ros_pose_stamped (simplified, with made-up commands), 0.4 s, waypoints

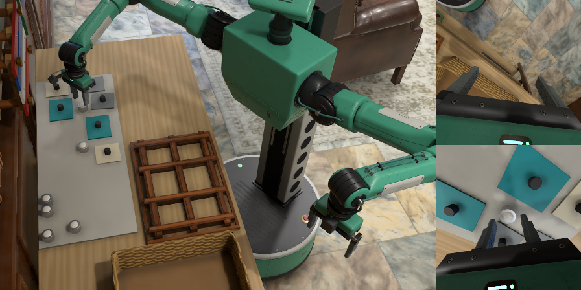R 502 -530 842, 0 0 -100, 17 -99 0, 46. L 438 537 1060, 0 0 -100, 0 100 0, 110. Base. Camera 1190 824 2195, -49 -46 -74, -72 70 5
right_pose: {position: {x: 0.5022, y: -0.5301, z: 0.8422}, orientation: {x: 0.997, y: 0.084, z: 0.000, w: 0.001}}
right_gripper: {position: 0.0463}
left_pose: {position: {x: 0.4378, y: 0.5370, z: 1.0598}, orientation: {x: 0.000, y: -1.000, z: 0.000, w: 0.001}}
left_gripper: {position: 0.1100}
base: {forward: 0.0000, left: 0.0000, turn_left: 0.000}

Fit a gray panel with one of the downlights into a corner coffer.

right_pose: {position: {x: 0.5024, y: -0.5284, z: 0.8071}, orientation: {x: 0.997, y: 0.083, z: 0.000, w: 0.001}}
left_pose: {position: {x: 0.4378, y: 0.5371, z: 1.0597}, orientation: {x: 0.000, y: -1.000, z: 0.000, w: 0.000}}
base: {forward: 0.0000, left: 0.0001, turn_left: 0.001}
